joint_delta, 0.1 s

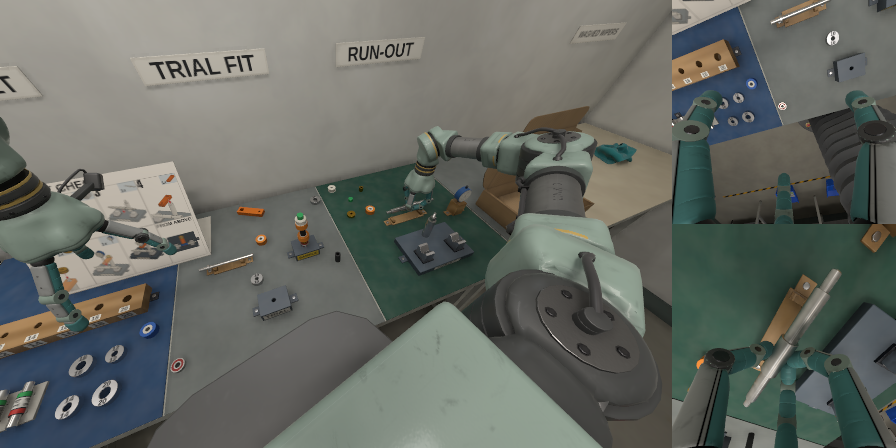R joints 92 74 -113 74 -107 83 -13, 435 -600 68, 0 0 -100, -98 21 0, 12, tips 0 -22 146, 5 9 141, -6 9 140. L joints 107 36 -90 108 -113 117 -57, 456 151 291, 0 0 -100, 0 -100 0, 142, tips 0 82 147, 71 -41 147, -71 -41 147. Torso joints 360. Base. Camera 93 -47 614, 57 -38 -73, -55 -83 0

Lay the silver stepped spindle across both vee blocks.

R614574513610403633490507t500534479i476480476m523481478 L500501500501500500501500 B500500500
